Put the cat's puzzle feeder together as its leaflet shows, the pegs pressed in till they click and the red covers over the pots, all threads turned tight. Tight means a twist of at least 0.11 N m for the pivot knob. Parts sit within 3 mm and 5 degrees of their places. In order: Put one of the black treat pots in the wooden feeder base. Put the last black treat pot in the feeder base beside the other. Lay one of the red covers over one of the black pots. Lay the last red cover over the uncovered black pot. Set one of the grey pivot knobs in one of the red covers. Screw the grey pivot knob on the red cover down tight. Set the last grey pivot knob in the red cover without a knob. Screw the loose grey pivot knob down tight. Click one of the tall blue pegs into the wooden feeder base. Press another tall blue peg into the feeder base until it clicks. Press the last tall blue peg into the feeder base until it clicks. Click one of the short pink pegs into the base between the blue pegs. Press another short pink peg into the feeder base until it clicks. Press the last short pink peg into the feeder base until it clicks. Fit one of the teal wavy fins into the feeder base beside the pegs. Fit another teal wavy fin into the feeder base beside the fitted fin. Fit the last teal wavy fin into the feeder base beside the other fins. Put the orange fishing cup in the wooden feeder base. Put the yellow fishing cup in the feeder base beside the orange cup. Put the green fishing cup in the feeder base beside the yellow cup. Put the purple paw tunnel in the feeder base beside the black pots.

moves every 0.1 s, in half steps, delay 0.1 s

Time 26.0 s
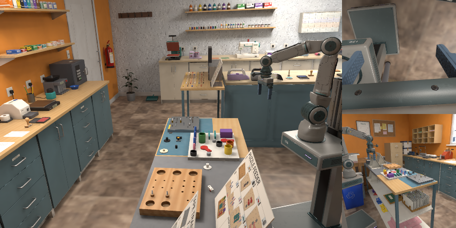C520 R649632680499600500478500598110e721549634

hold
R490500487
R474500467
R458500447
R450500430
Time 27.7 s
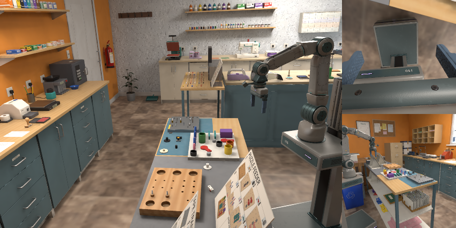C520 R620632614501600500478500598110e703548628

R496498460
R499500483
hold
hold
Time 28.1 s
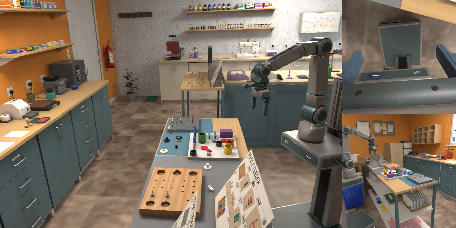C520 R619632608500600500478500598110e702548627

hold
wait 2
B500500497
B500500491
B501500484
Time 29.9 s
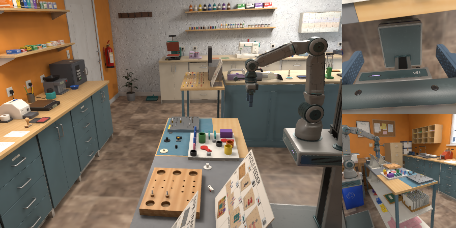C520 R616632650500600500518500598110e700548635

R501500502 B502500425
B503500421
B503500419
B503500417
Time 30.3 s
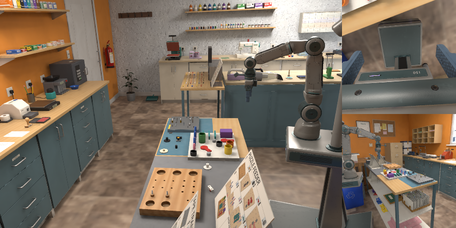C520 R623632677500600500543500590110e700548641

B503500415
B503500414
B503500413
B503500413
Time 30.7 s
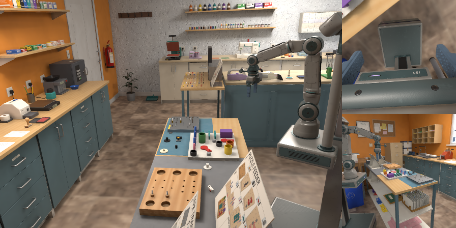C520 R637632700500600500564500577110e702548646

B503500413
B503500414
B504500414
B504500415
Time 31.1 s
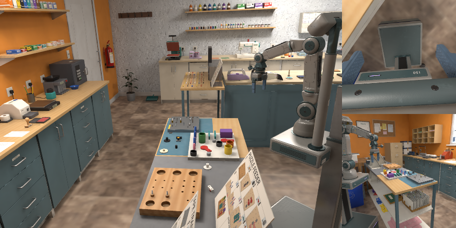C520 R656632719500600500582500558110e705548650

B503500417
B503500420
B503500422
B503500424
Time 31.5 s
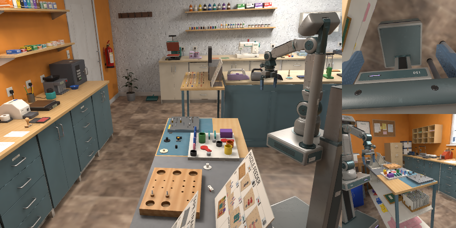C520 R675632731500600500592500539110e708548653

B503500427
B502500432
B502500436
B502500440
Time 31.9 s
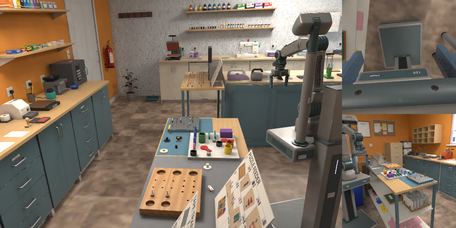C520 R699632739500600500599500516110e713548656

B503500444
B502500448
B502500453
R499498498 B502500459
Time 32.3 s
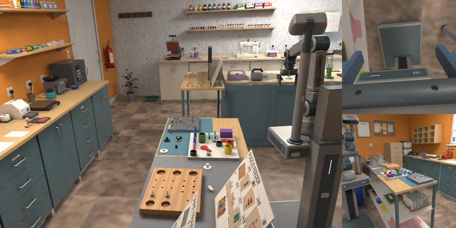C520 R715632741500600500600500500110e716548657

B502500465
R498500501 B501500470
B501500475
B501500481
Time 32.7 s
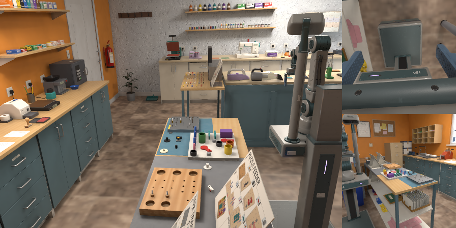C520 R725632742500600500600500491110e718548657

B500500487
B500500493
R499500498
hold
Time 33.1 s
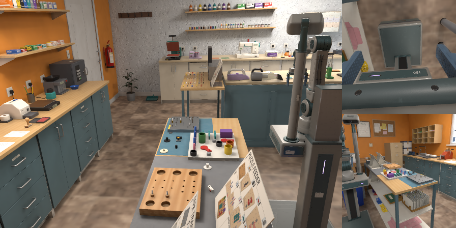C520 R728632741500600500599500488110e718548657

hold
hold
B502500500
B508500500
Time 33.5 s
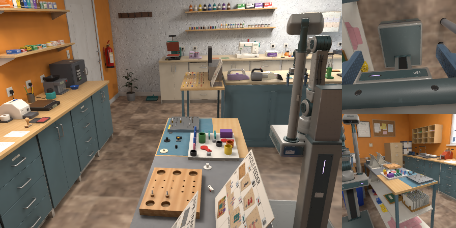C520 R728632741500600500599500488110e718548657

B518500500
B528500500
B538500499
B547500499
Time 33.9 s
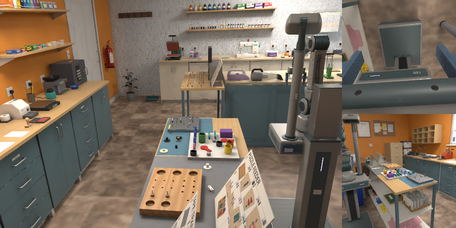C520 R728632750500600500599500488110e719548664

B555500499
B560500499
B564500499
B566500500
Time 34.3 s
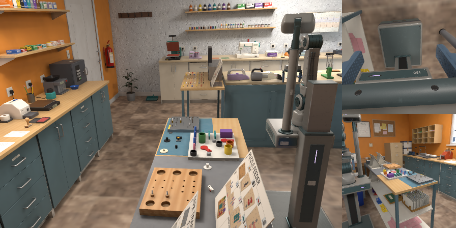C520 R732632775500600500599500488110e722548687

B567500500
B566500500
B563500500
B558500501
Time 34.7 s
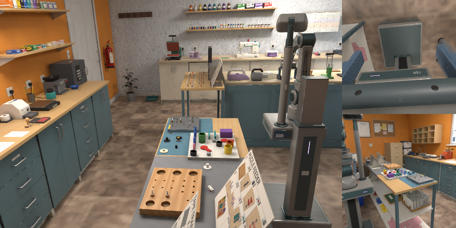C520 R735632807500600500599500488110e726548723

B552500501
B544500500
B535500500
B525500500
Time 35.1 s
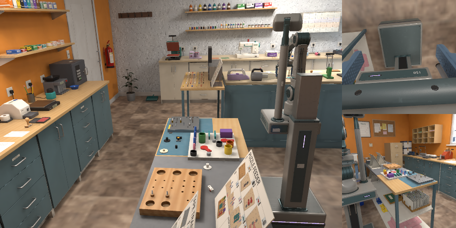C520 R738632827500600500599500488110e728548742

B515500500
B506500501
B503500503
B506500507
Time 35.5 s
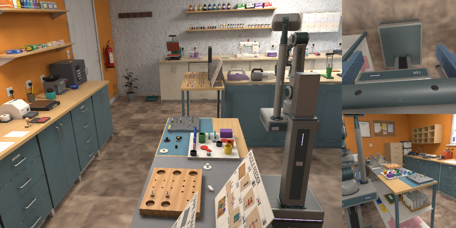C520 R738632831500600500599500488110e729548746

B511500511
B516500514
B521500517
B525500520
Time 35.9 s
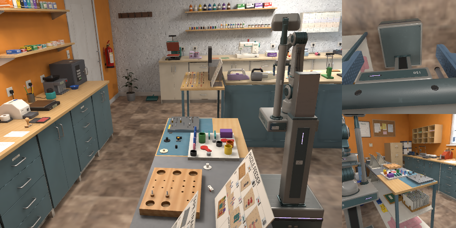C520 R735632836500600500600500491110e729548751

B528500524
R498500501 B532501527
B537501531
B541501533
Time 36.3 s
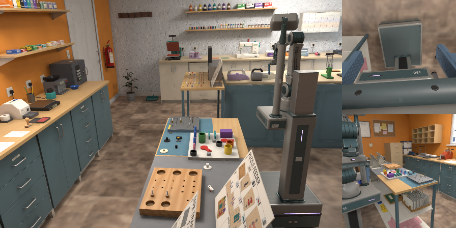C520 R726632852500600500600500500110e727548767

B544501535
B547502539
B551502542
B554502544
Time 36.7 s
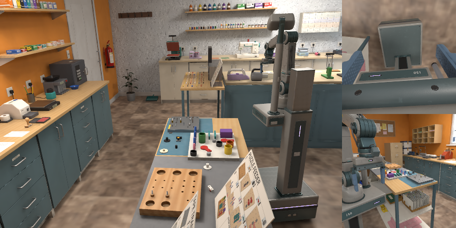C520 R713632871500600500599500512110e724548788

B557502545
B560503549
B562503551
B565503552
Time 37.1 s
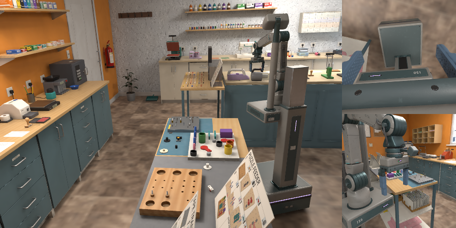C520 R693632894500600500596500526110e716548812

B567503553
B569504556
B570504558
R499500498 B572504558
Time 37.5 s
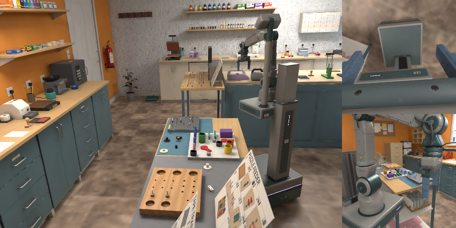C520 R670632913500600500591500540110e706548833

B573504558
B574504559
B575504560
B575505561
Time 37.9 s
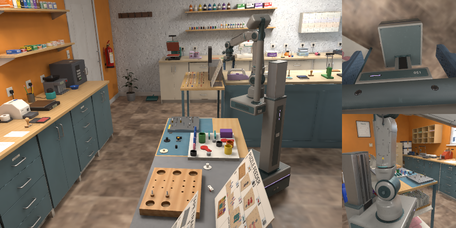C520 R638632932500600500583500556110e689548859

B575505562
B575505560
B575504558
B574504558
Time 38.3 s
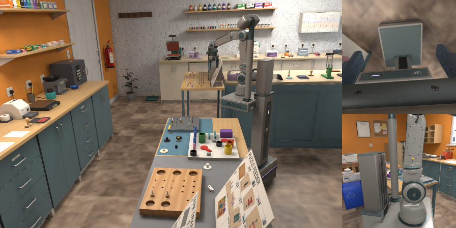C520 R601632945500600500571500571110e665548883

B573505559
B572505559
B571504556
B569504553
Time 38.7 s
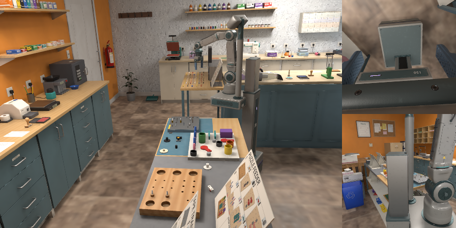C520 R560632951500600500555500584110e631548905

B567504554
B565504552
B563504549
B561503547
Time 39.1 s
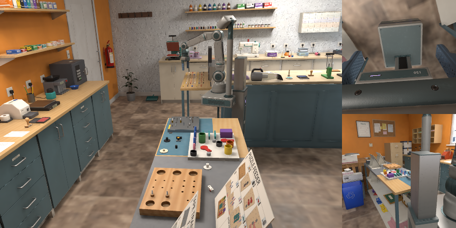C520 R526632950500600500540500591110e604548916

B558503545
B554503543
B551503541
B548502536
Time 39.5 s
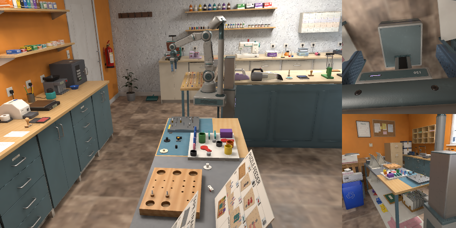C520 R499632944500600500527500596110e580548922

B545502533
B541502530
B537501527
B533501523
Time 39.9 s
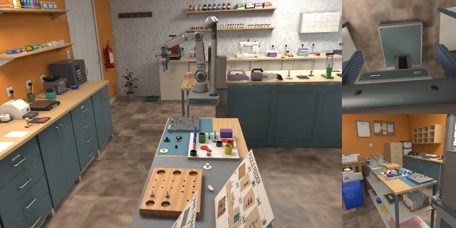C520 R478632937500600500517500599110e562548924

R501500502 B530501521
B526501518
B521500513
B516500509
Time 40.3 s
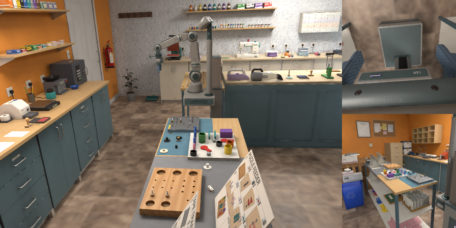C520 R467632933500600500511500599110e552548924

R501498502 B512500508
B508500507
B504500505
B502500504
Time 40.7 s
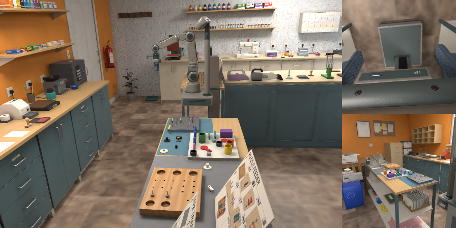C520 R462632932500600500509500600110e546548924

B505500506
B509500509
B513500512
B517500514
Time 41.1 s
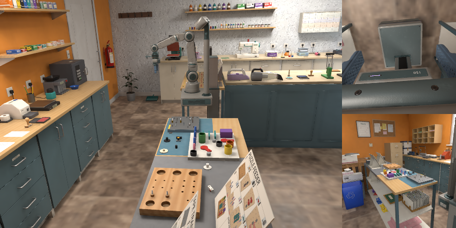C520 R459632930500600500507500600110e544548924

B522501517
B526501519
B530501520
B534501522
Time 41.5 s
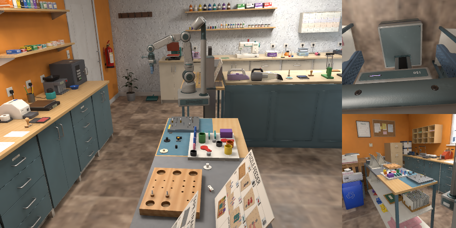C520 R447632923500600500500500600110e532548923

B538501527
R499502498 B541501531
B545501534
B548501538
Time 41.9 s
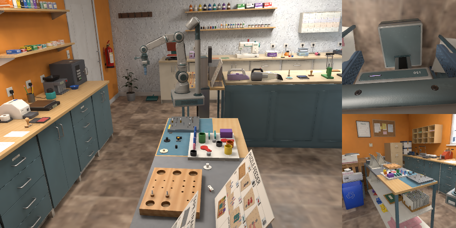C520 R432632914500600500492500600110e519548921

B551502541
B554502544
B557502546
B560503548
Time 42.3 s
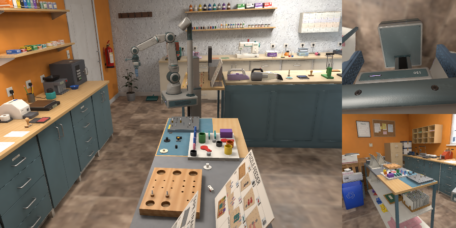C520 R409632895500600500478500597110e491548914

B563503551
B565503551
B567503552
B569504556
